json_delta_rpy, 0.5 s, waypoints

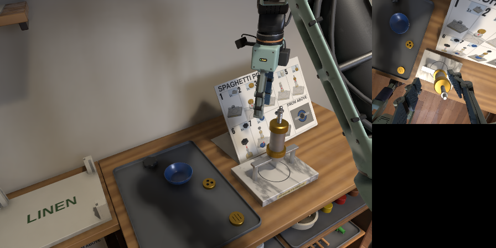R 507 -180 285, 3 1 -100, 57 -82 1, 70. Base. Camera 1 288 679, 76 -33 -55, -46 -88 -10

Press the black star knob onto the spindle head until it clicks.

{"arm": {"position": {"x": 59.8, "y": 74.6, "z": -46.6}, "rotation": {"roll": -3.2, "pitch": -2.1, "yaw": 35.9}}, "base": {"forward": 0.0, "left": 0.1, "turn_left": 0.0}}
